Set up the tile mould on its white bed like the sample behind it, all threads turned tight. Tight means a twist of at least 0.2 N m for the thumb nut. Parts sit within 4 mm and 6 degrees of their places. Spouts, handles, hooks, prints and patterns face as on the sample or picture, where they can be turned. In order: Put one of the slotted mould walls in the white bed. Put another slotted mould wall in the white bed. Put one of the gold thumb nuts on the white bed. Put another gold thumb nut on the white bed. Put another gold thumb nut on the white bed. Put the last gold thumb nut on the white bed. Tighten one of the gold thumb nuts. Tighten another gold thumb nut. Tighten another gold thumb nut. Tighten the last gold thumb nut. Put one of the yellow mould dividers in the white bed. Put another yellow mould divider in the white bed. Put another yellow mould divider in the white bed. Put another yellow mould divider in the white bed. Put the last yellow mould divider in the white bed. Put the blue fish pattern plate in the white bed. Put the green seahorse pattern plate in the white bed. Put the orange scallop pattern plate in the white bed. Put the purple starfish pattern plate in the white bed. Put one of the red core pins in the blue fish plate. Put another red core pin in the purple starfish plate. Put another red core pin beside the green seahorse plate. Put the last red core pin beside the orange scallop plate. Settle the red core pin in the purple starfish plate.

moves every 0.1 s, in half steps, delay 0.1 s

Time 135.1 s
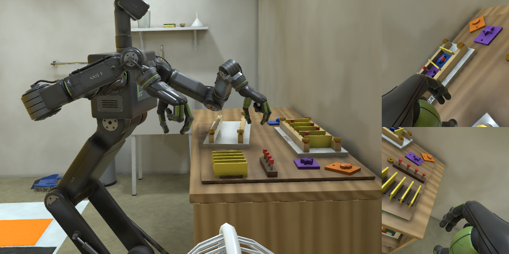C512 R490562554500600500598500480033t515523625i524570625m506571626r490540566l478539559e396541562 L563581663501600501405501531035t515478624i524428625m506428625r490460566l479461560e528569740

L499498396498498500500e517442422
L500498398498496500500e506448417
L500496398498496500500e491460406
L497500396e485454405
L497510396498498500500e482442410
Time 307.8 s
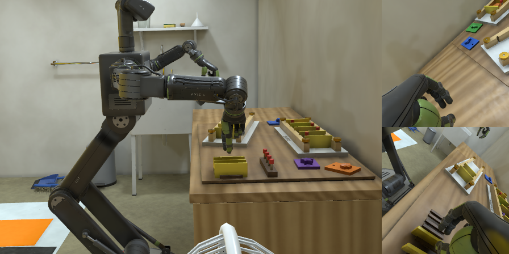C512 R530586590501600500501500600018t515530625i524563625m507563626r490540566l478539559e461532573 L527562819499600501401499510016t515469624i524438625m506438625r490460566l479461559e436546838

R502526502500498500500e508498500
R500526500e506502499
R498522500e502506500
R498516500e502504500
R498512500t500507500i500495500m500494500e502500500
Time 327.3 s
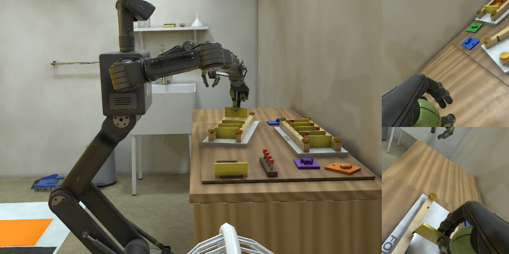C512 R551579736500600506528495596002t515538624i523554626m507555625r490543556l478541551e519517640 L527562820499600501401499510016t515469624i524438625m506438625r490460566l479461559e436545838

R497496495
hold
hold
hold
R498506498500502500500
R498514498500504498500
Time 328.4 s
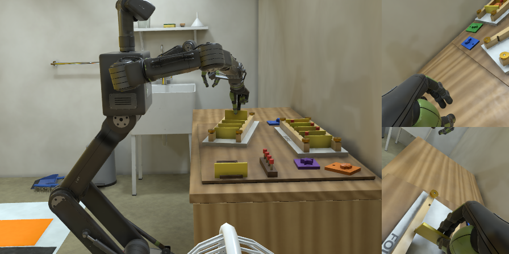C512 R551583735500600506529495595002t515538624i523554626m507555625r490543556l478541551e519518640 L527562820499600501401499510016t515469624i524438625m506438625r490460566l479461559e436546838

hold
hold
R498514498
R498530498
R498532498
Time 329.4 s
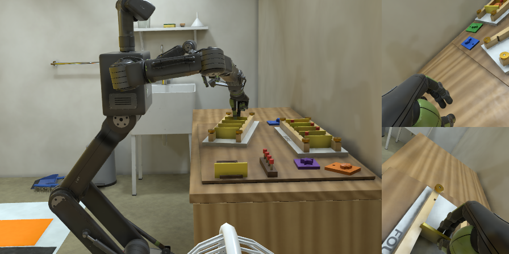C512 R551590735500600505529495595005t515536624i524555626m506556625r490543556l478541551e520522641 L527562820499600501401499510016t515469624i524438625m506438625r490460566l479461559e436545838

Rt500494500i500508500m500506500r500498503l500500503
Rt500497500i500505500r500499503l500499503
Rm500502500r500498506l501498506
Rl500499503
hold
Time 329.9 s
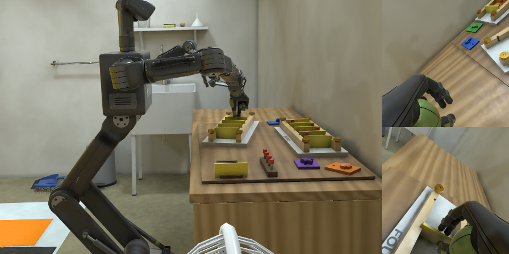C512 R551590735500600505529495595016t515531624i524562625m506562625r490541562l479540556e520522641 L527562820499600501401499510016t515469624i524438625m506438625r490460566l479461559e436546838

Rr500500502l500500502
Rr500500502
hold
Rr500500502l500500502
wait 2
Rr500499501l501499501
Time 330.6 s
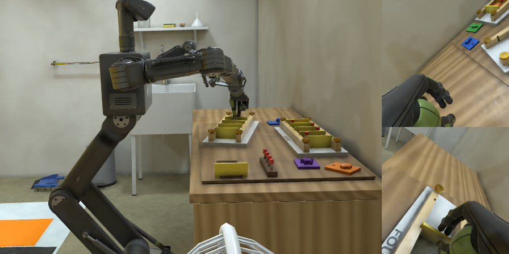C512 R551590735500600505529495595015t515531624i524562625m506562625r490541565l478540559e520522641 L527562820499600501401499510016t515469624i524438625m506438625r490460566l479461559e436545838

R497494497t500499500i500501500m500501500
R497478497e499484504
R498462492
R494458464498498498500
R491464432
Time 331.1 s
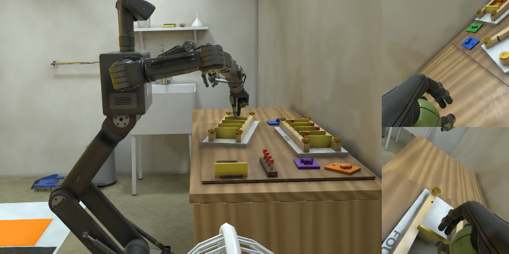C512 R551585734501600505529495596017t515531624i524563625m506563625r490540566l479539560e519519640 L527562820499600501401499510016t515469624i524438625m506438625r490460566l479461559e436545838

R487476407500496500500e479490417
R484490393500494502500e473500408
R486498390
R486500390498496500500
R484498391498494500500
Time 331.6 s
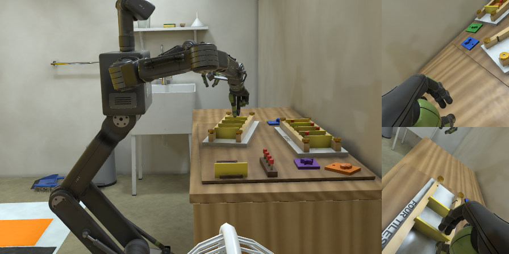C512 R548581708501600505526495596017t515530624i524563625m506563625r490540566l479539560e513517618 L527562819499600501401499510016t515469624i524438625m506438625r490460566l479461559e436545838

R484498391498494500500e448516415
R486498390498494500500e446514426
R486498390498494500500e441514429
R484498391498494502500e440520436
R486498392498494502500e437518440
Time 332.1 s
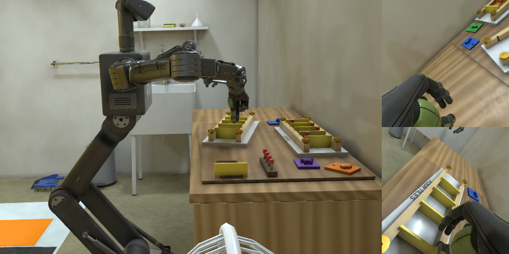C512 R543581675501600503520497598017t515530624i524563625m506563625r490540566l479539560e495523591 L527562820499600501401499510016t515469624i524438625m506438625r490460566l479461559e436545838

R486500392500492500500e437512449
R484500391498492500500
R484498391498494500500
R486498390498494500500
R486498390498494500500
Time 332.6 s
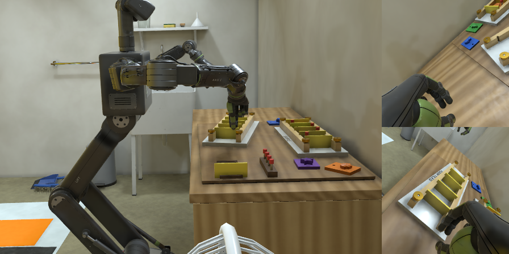C512 R540581649501600503514497599017t515530624i524563625m506563625r490540566l479539560e481526581 L527562820499600501401499510016t515469624i524438625m506438625r490460566l479461559e436546838

R486498390498494500500
R486498392498494500500e457502483
R486498392498494500500
R486498392498494500500
R486500392498494500500
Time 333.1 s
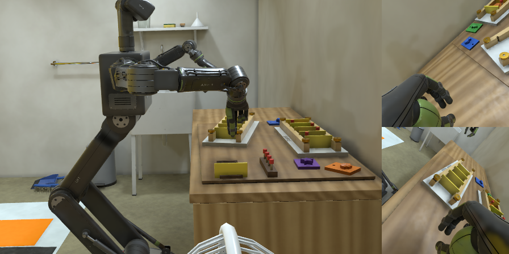C512 R536581619501600502509498600017t515530624i524563625m506563625r490540566l479539560e467529575 L527562819499600501401499510016t515469624i524438625m506438625r490460566l479461559e436545838

R486500390498494500500
R486498390498494500500
R486498392498496500500
R486502394498496500500e507496503
R488506400498496500500e515496503
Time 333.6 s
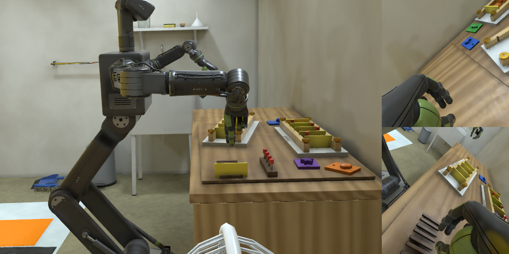C512 R532581589501600502504498600017t515530624i524563625m506563625r490540566l479539560e462531573 L527562819499600501401499510016t515469624i524438625m506438625r490460566l479461559e436546838

R490512412498496500500e522496507
R493522442e520500506
R497524470498498500500e513506503
R498514490
hold
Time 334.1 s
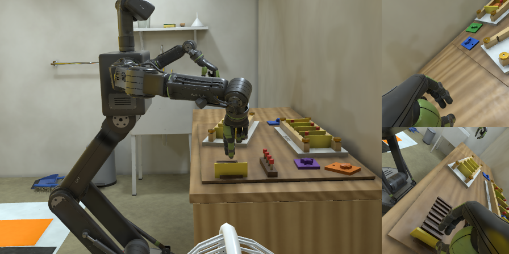C512 R530586572501600501501499600017t515530624i524563625m506563625r490540566l479539560e466531574 L527562819499600501401499510016t515469624i524438625m506438625r490460566l479461559e436545838

R500500500498500500500
R500498500
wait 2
R498498500
R498500500
R498512502
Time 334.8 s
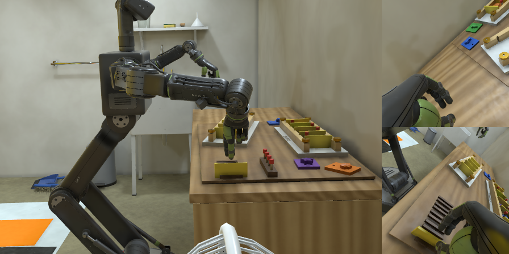C512 R530586572500600500501500600017t515530624i524563625m506563625r490540566l479539560e466531574 L527562819499600501401499510016t515469624i524438625m506438625r490460566l479461559e436545838

R501524504500500498500
R500526502
R500522500
R500518500
R498516500t500504500i500495500m500495500
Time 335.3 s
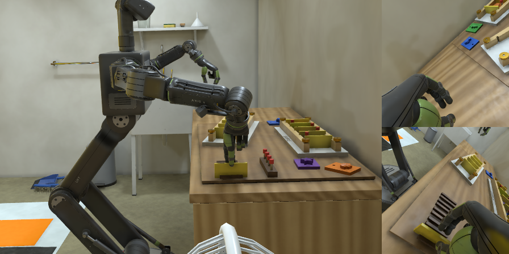C512 R530592572501600500501500600017t515530624i524563625m506563625r490540566l479539560e467532575 L527562819499600501401499510016t515469624i524438625m506438625r490460566l479461559e436545838

R498510500
Ri500494500m500495500
Rt500503500i500494500m500495500
Rt500503500i500494500m500495500
Rt500503500i500494499m500495500
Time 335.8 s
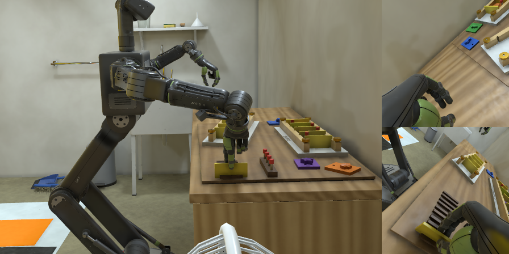C512 R530594572501600500501500600006t515535624i524555626m506556625r490540566l479539560e467533575 L527562819499600501401499510016t515469624i524438625m506438625r490460566l479461559e436545838

Rt501500500i500498499m500499500
Rt501505499i499498499m500499499r500500499l500501499
Rt501510497i499496499m499498498r500500497l500500497
R498486500t501512496i498495498m499496497l501500497
R498472500i498494498r500500497l501500497
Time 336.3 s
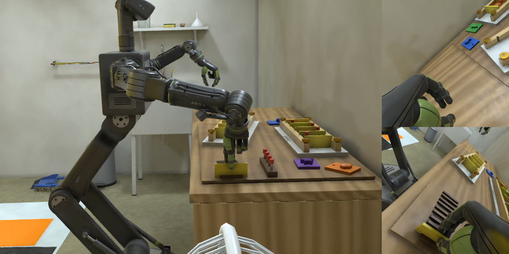C512 R530594572501600500501500600002t515537624i524554626m506554625r490540564l479539558e467533575 L527562819499600501401499510016t515469624i524438625m506438625r490460566l479461559e436545838

R500468500i498492497m500494498r500500497l501501497
R500472500r500500497
R498484500r500500497l500500498
Rt501511497i499494498r500500497l500500498
hold
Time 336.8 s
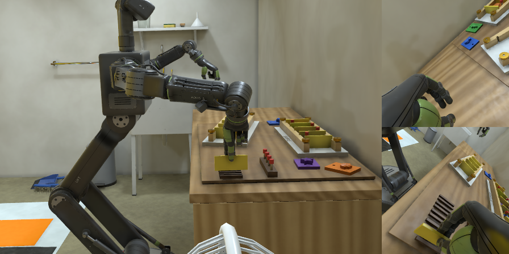C512 R530588572501600500501500600002t515536624i524552626m506553625r491540560l479540554e466532574 L527562819499600501401499510016t515469624i524438625m506438625r490460566l479461559e436545838

Rr499501498l500501498
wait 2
R500498502r500501499l500501499
R501498504
hold
Rr500501499
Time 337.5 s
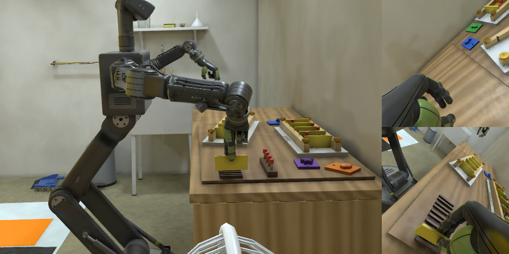C512 R531588573501600500501500600002t515537624i524553626m506554625r490541557l478541552e466532574 L527562819499600501401499510016t515469624i524438625m506438625r490460566l479461559e436545838

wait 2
R498476500r500502499
R500450500
R500430502
R498422502
R498430500
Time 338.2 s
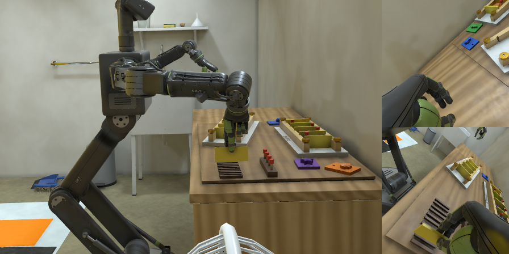C512 R531579573501600500501500600002t515537624i524553626m506554625r490543556l478541551e466530574 L527562819499600501401499510016t515469624i524438625m506438625r490460566l479461559e436545838

R498450500e505480503
R498476500
R500492500
R500498500
hold
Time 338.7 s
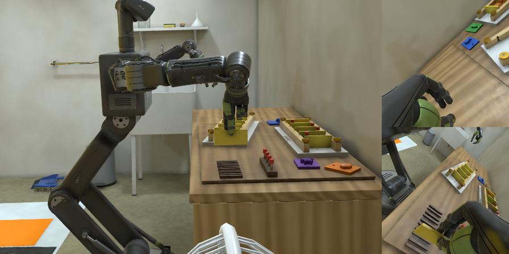C512 R531569573501600500501500600002t515537624i524553626m506554625r490543556l478541551e466526575 L527562819499600501401499510016t515469624i524438625m506438625r490460566l479461559e436546838

B500501500
B500509500
B499523501
B499534501
B499536501
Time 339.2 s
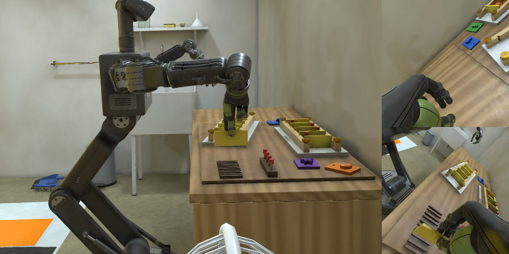C512 R531570575501600501501499600002t515537624i524553626m506554625r490543556l478541551e466526579 L527561822499600502401499510016t515469624i524438625m506438625r490460566l479461559e436546842

B499527501
B499512500
hold
hold
hold
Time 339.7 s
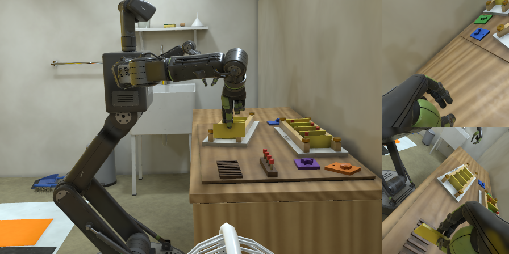C512 R531568590501600500501500600002t515537624i524553626m506554625r490543556l478541551e466526591 L526562836499600501400499510016t515469624i524438625m506438625r490460566l479461559e436546853

hold
hold
hold
hold
hold
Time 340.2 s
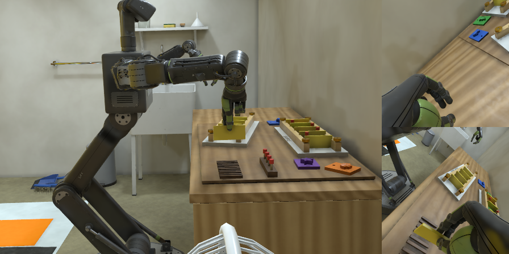C512 R531568589501600500501500600002t515537624i524553626m506554625r490543556l478541551e466526590 L526562835499600501400499510016t515469624i524438625m506438625r490460566l479461559e436546853

hold
R501486514
R504474538500502500500
R509478566
R512488588500504500500
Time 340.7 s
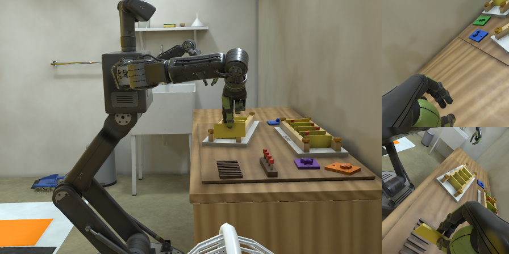C512 R531566592501600500501500600002t515537624i524553626m506554625r490543556l478541551e465526590 L526562835499600501400499510016t515469624i524438625m506438625r490460566l479461559e436546853

R513494602502504500500
R514496606502504500500
R515498605502504500500e511492504
R516498607502504500500
R516498607502506500500
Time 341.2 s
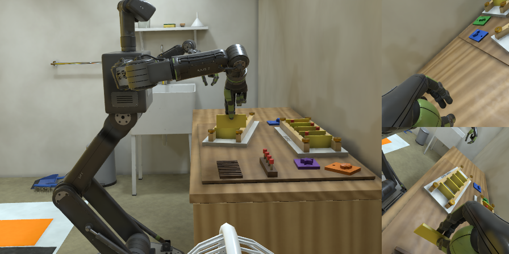C512 R536565621501600501505499600002t515537624i524553626m506554625r490543556l478541551e466525590 L526562835499600501400499510016t515469624i524438625m506438625r490460566l479461559e436546853

R515500605502506500500
R515498605502506500500
R514498606502506500500e539484518
R514498606502506500500e542480521
R515498605502504500500e546486524
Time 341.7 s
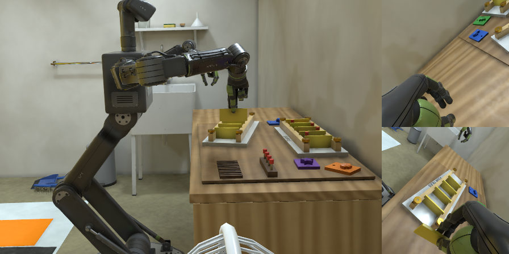C512 R540565648500600501510499600002t515537624i524553626m506554625r490543556l478541551e473523593 L526562835499600501400499510016t515469624i524438625m506438625r490460566l479461559e436546853

R515500603502504500500e552484531
R515498603502506500500e553484535
R513496604502506500500e554480541
R513498604503506497500e556478547
R513500604502506498500
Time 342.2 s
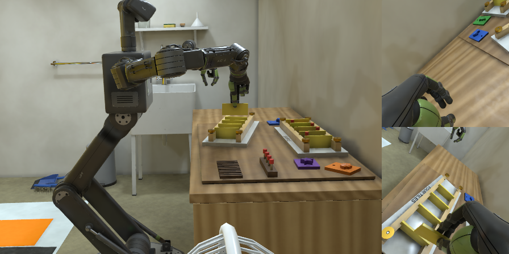C512 R544565677500600502515498599002t515537624i524553626m506554625r490543556l478541551e488518602 L526562835499600501400499510016t515469624i524438625m506438625r490460566l479461559e436546853

R515498603502506500500
R515498603502506500500
R513498604502506500500e550478569 L498498498
R513498602502506498500e548476575
R513496602502506498500e545480580
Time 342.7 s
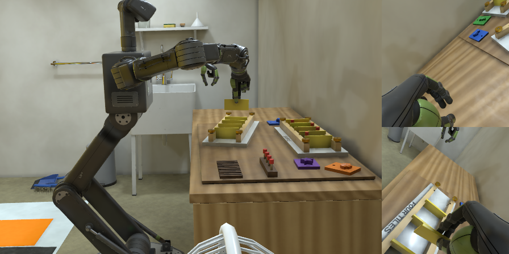C512 R549565706500600503520497598002t515537624i524553626m506554625r490543556l478541551e503513619 L526562835499600501400499510016t515469624i524438625m506438625r490460566l479461559e436546853

R513496604e542486585
R515498601502504500500e537488590
R515498601502506500500e531492591
R515500601502506498500e527498594
R511516596502504498500e523506593
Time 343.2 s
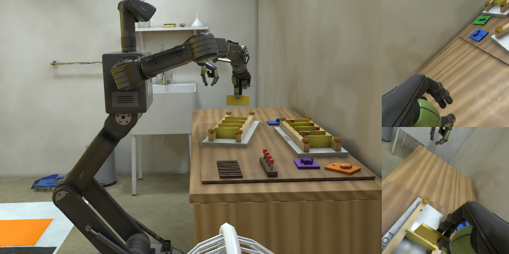C512 R554565735500600504525496597002t515537624i524553626m506554625r490543556l478541551e514509643 L526562835499600501400499510016t515469624i524438625m506438625r490460566l479461559e436546853

R511536586502504500500t502511496e519520586
R506554556502504500500e513526559
R502558526
R501544506
R500524498
